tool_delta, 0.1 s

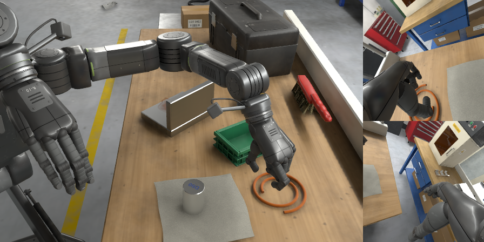R -188 404 457, 0 100 0, 73 0 -68, 96, tips 15 -12 123, 21 106 124, 4 106 125, -13 107 122, -28 104 102. L 183 597 611, 0 100 0, -55 0 84, 29, tips 16 -17 108, 16 -77 108, 6 -44 74, -10 -40 66, -21 -39 59. Camera 1503, 0 58 81, 100 0 0

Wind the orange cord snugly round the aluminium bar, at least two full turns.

R500500500500500500500 L467480514501499494492t501496499i500503499m500500498r500499499l500500499
